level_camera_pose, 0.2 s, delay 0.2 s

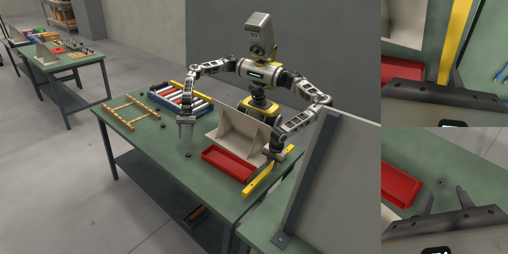R -29 824 1096, -3 87 -50, -100 0 6, 56. L 416 874 895, 0 100 0, 71 0 -71, 24. Base. Camera 937, 0 57 82, 100 0 0
R493706524497587450400500506056 L604718474500600500571500429024 B500500500

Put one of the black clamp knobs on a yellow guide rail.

R497709513486582444403500523056 L604718474500600500571500429014
